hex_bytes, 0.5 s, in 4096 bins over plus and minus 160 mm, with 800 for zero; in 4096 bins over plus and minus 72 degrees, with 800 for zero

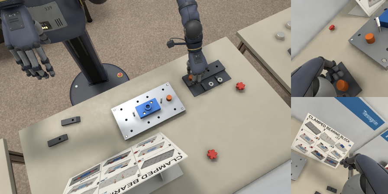R -295 421 321, 0 100 0, 26 0 -96, 96, tips 15 -12 123, 21 106 124, 4 106 125, -13 107 122, -28 104 102. L 178 785 454, 0 100 0, -29 0 96, 40, tips 15 -19 124, 24 -74 125, 6 -74 125, -10 -41 66, -22 -39 59. Base. Camera 825, -5 91 41, 100 5 0

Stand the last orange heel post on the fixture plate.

8008008008008008000008008008008008008008008008008008008008008008007FB7FF81E800800800CD27FF76680080088E80080089A800800800800800800800800800800
